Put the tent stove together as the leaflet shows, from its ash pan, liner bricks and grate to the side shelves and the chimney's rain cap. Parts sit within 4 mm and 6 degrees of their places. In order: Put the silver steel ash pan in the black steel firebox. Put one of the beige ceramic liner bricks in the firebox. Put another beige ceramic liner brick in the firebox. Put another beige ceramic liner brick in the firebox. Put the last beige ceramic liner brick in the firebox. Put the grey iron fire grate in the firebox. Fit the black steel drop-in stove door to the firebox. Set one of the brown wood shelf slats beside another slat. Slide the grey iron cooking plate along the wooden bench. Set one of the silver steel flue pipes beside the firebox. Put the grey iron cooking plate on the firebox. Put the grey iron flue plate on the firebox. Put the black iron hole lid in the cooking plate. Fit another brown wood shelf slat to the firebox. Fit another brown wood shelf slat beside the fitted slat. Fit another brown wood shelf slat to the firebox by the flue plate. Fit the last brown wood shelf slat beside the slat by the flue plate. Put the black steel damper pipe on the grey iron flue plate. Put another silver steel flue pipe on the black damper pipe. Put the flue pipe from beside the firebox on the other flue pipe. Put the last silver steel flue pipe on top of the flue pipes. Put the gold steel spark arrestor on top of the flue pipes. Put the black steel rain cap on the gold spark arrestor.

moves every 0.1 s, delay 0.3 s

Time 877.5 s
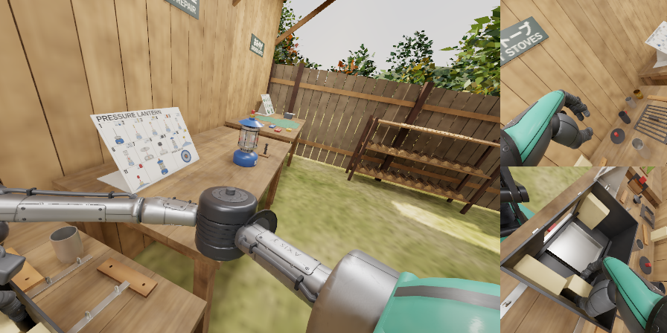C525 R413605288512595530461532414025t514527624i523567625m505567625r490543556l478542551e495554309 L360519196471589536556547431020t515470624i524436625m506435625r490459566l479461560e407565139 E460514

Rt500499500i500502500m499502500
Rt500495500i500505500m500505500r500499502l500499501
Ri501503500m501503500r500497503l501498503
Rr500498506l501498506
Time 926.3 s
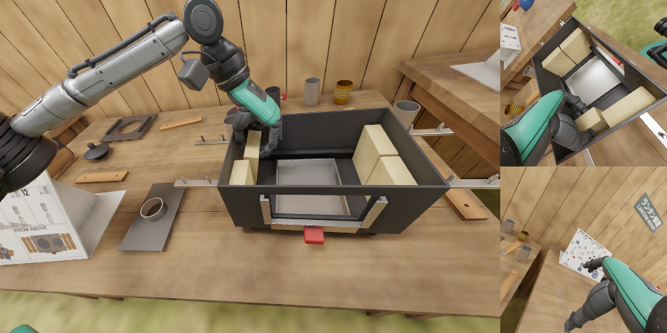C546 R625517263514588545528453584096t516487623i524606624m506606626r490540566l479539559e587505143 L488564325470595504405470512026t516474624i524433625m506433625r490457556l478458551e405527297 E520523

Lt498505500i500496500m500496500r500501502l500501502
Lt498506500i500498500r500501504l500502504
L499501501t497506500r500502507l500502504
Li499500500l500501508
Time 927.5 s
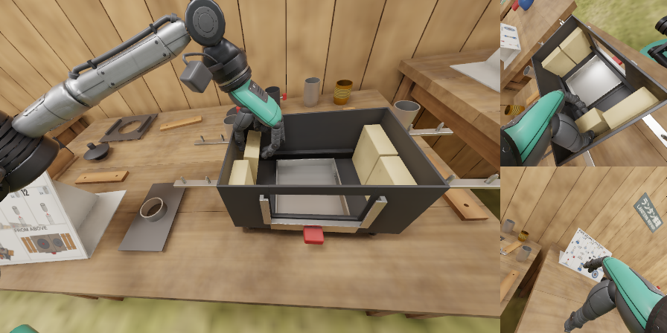C546 R625518263514588545528453584096t516487623i524606624m506606626r490540566l479539559e587505143 L489564325470595505406469512034t516477624i523428625m506428625r490459565l479461563e405527297 E520523

L498477502t497509500l500500498
L500468501l501500499
L503460500t500510500l501501498
L507454498t501506500l500500498e516480505
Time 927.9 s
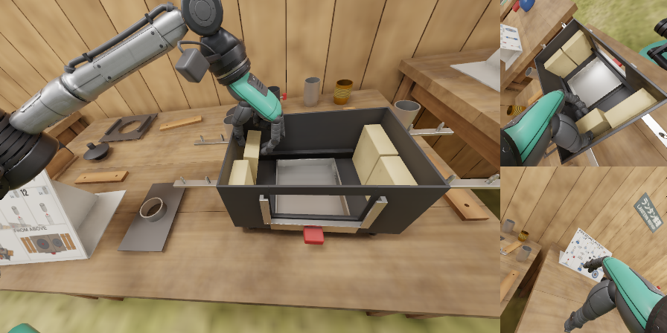C546 R625517263514588545528453584096t516487623i524606624m506606626r490540566l479539559e587505143 L489560325470595505406469512034t513477624i523428625m506428625r490459566l479461563e405526297 E520523

L510452497t502499500e519477505
L510453497t502494500e519478504
L506459501500499500500t502494500l500500499e515482502
L497472516499495498500e509489501
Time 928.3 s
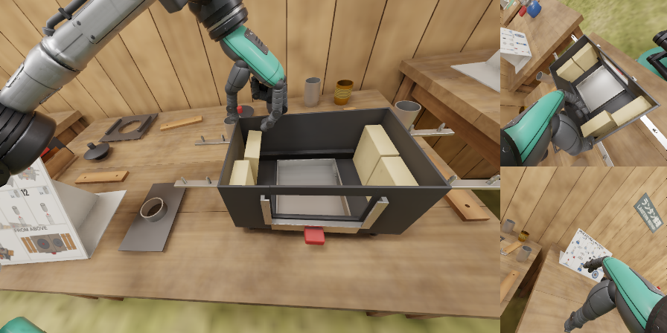C546 R625518263514588545528453584096t516487623i524606624m506606626r490540566l479539559e587505143 L491544325470595505405470512043t513485624i523428625m506428625r490459566l479461561e410521299 E520523

L489487532499491495500e499498499
L482506545499488493500e491507498
L480519550500486492500
L480526552501486493500
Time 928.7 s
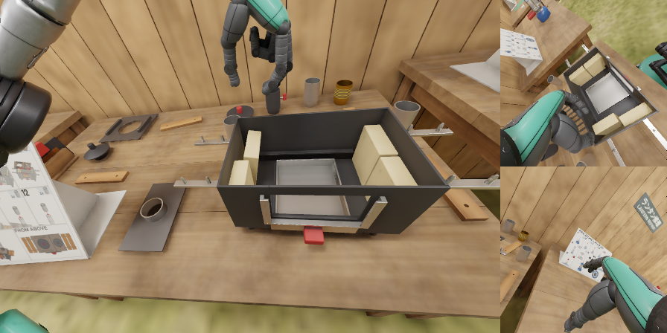C546 R625518263514588545528453584096t516487623i524606624m506606626r490540566l479539559e587505143 L492529329472596502404471507037t515480624i523428625m506428625r490459566l479461560e416513300 E520523

L480529552501486493500
L480530552502486492500
L480531551502485492500
L480531550503486493500
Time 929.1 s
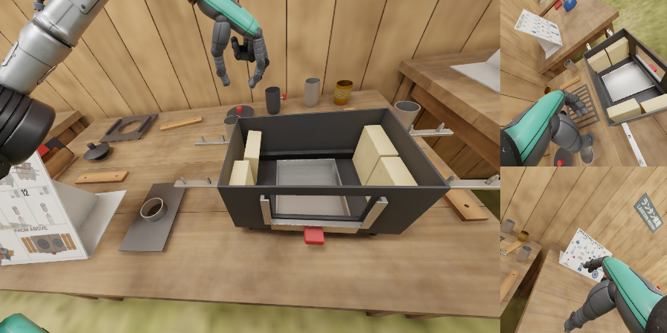C546 R625518263514588545528453584096t516487623i524606624m506606626r490540566l479539559e587505143 L484537349482598498402481489037t515479624i523428625m506428625r490459566l479461560e413518299 E520523

L482532547503487493500e501512501
L485531540503488494500e501510501
L487530532503490495500
L491530523503492497500
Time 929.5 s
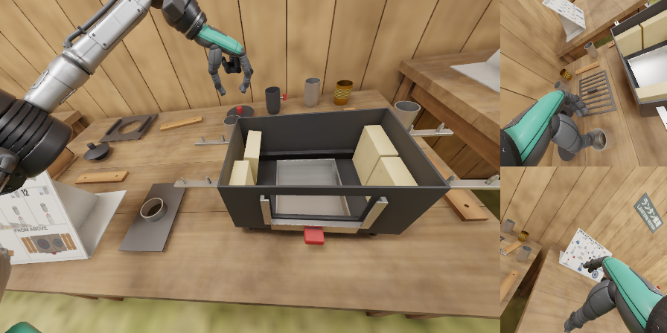C546 R625518263514588545528453584096t516487623i524606624m506606626r490540566l479539559e587505143 L477550369493600497405492470037t515479624i523428625m506428625r490459566l479461560e412524300 E520523

L495526515502495497500
L498515507501497499500
L499505502
L500499500501500500500
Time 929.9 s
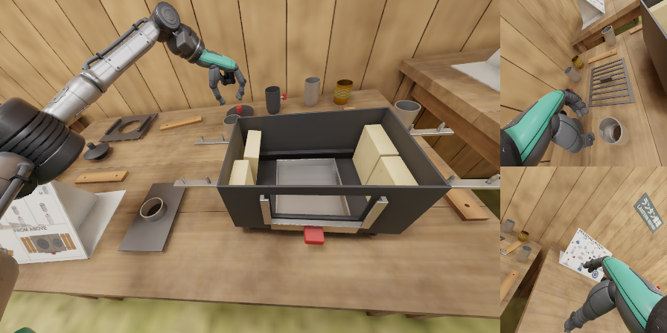C546 R625517263514588545528453584096t516487623i524606624m506606626r490540566l479539559e587505143 L472562381499600499410499457037t515479624i523428625m506428625r490459566l479461560e413528301 E520523

hold
hold
B500501499
B498506492
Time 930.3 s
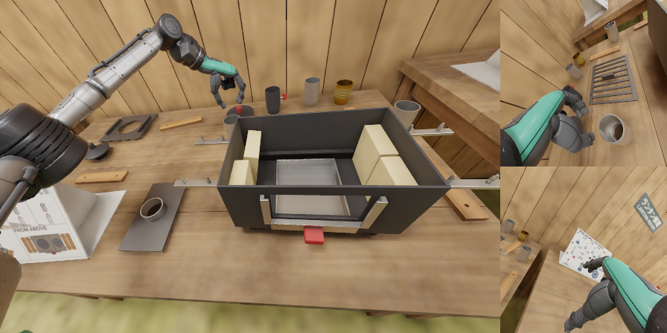C546 R625517263514588545528453584096t516487623i524606624m506606626r490540566l479539559e587505143 L472565382500600500410500456037t515479624i523428625m506428625r490459566l479461560e413530301 E520523

B496515478
B494525463
B492535449
B491543438
B490548430
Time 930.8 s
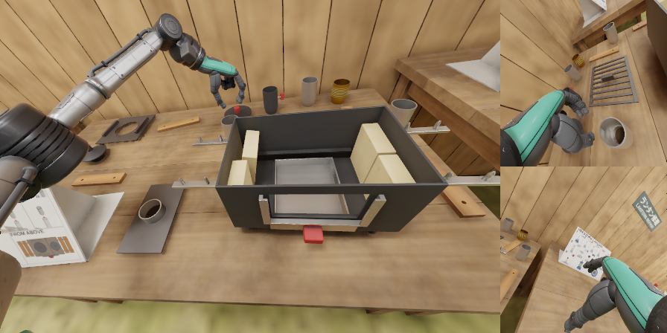C546 R625518263514589544528453584096t516487623i524606624m506606626r490540566l479539559e587505143 L472565382500600500410500456037t515479624i523428625m506428625r490459566l479461560e412530300 E520523

B490551425
B489553423
B490552424
B490549429
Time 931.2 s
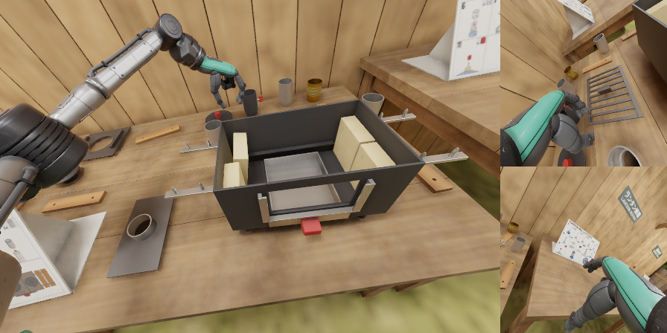C546 R625517263514588545528453584096t516487623i524606624m506606626r490540566l479539559e587505143 L472565382500600500410500456037t515479624i523428625m506428625r490459566l479461560e413530301 E520523

L501500500 B491543437
B492535449
B494526462
L501500500 B496516477
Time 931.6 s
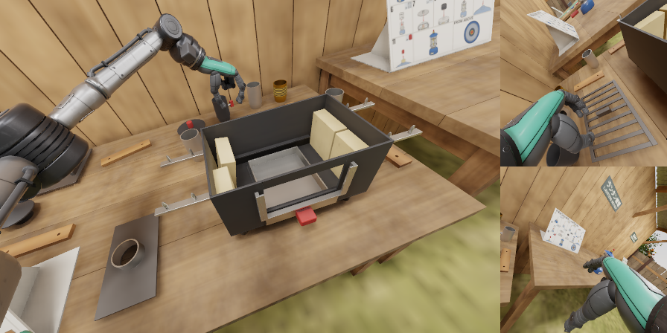C546 R625517263514588545528453584096t516487623i524606624m506606626r490540566l479539559e587506143 L472565382500600500410500456037t515479624i523428625m506428625r490459566l479461560e413530301 E520523

hold
hold
hold
hold
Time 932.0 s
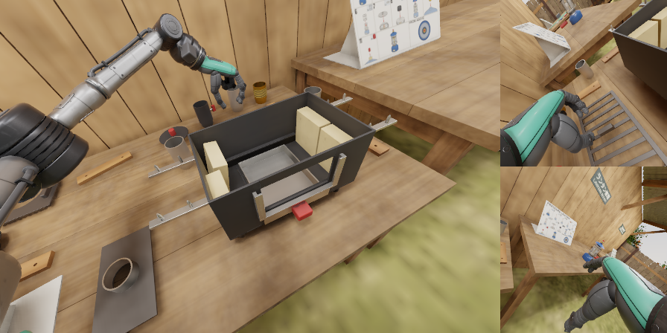C546 R625517263514588545528453584096t516487623i524606624m506606626r490540566l479539559e588505143 L472565382500600500410500456036t515479624i523428625m506428625r490459566l479461560e413530301 E520523

hold
L500509500t500501500
L501520501t501494499i500503499m500504499r500500499
L500530501t500499500i500501500m500502500r500501500
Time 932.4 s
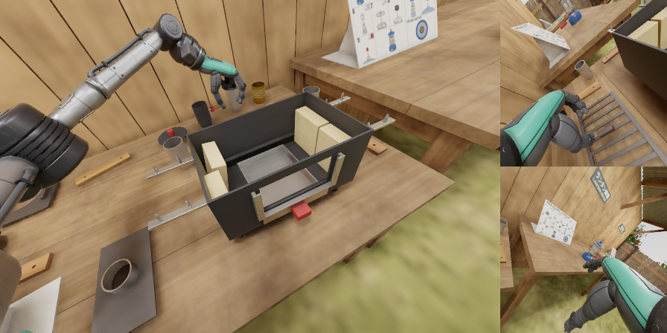C546 R625518263514588545528453584096t516487623i524606624m506606626r490540566l479539559e587505143 L472565382500600500410500456036t515479624i523428625m506428625r490459566l479461560e412530301 E520523

L500534501t501494500i500503500m500503500r500500499
L500537501t501485497i499507499m500507498r500500497l500500498
L500536501t500498500i500501500m500501500r499500500l501500500
L500531501t499505501i500497501m500497501r500500501
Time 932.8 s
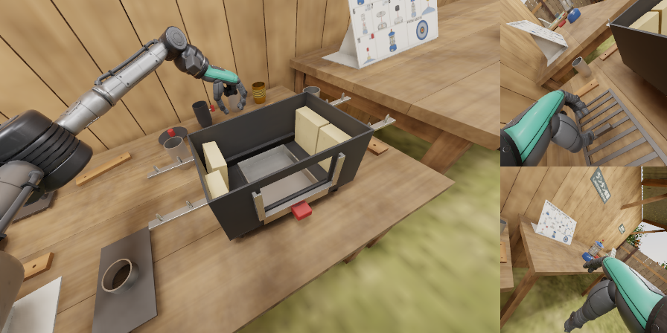C546 R625518263514588545528453584096t516487623i524606624m506606626r490540566l479539559e587505143 L472572383500600500410500456031t515476624i523430625m506430625r490460566l479461560e412533300 E520523

L500526500i501495501l500500501
L501519500t500505501
L500513499e500502500
L500506499
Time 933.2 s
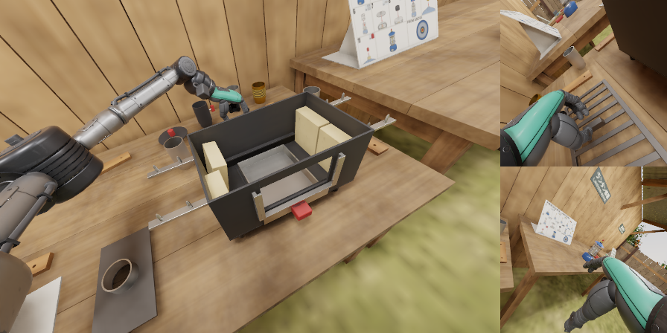C546 R625517263514588545528453584096t516487623i524606624m506606626r490540566l479539559e587505143 L472586383500600500410500456025t515472623i523432625m506432625r490460565l479461559e413540300 E520523

hold
L500500500
hold
Lt500496500i500503500m500503500
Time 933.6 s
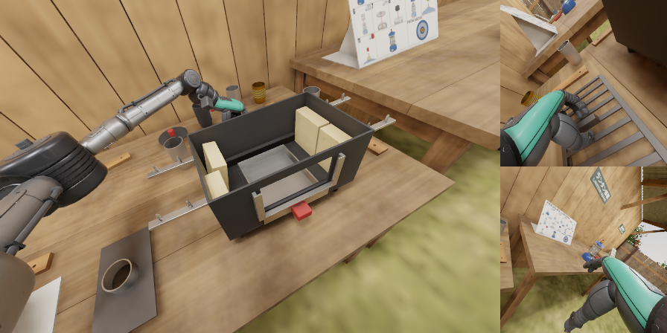C546 R625518263514588545528453584096t516487623i524606624m506606626r490540566l479539559e587505143 L472592383500600500410500456032t515477624i524429625m506429626r490460566l478461559e413541300 E520523

Lt500494500i500505500m500506500
Li500505500
Lt500495500i500505500m500506500
Lt500496500i500505500m500506500
Lt500496500i500505500m500506500
